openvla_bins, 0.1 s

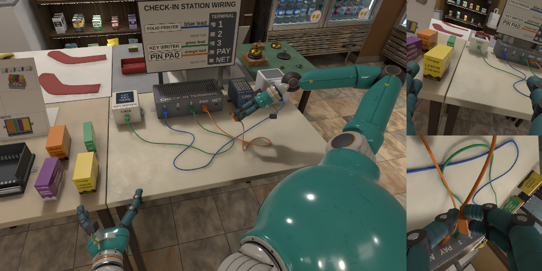R 131 -69 996, -79 52 32, -36 2 -93, 6, tips 0 -26 149, 12 -4 136, -12 0 140. L -238 175 664, -24 -57 78, 95 -31 7, 126, tips 0 75 145, 12 -74 147, -12 -74 147. Base. Camera 721, 3 -74 -67

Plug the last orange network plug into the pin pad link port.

134 123 135 117 130 138 0 128 128 128 128 128 128 128 127 127 128 128 128 128 128 128 255 128 128 128 128 128 128 128 128 128 128 128 128
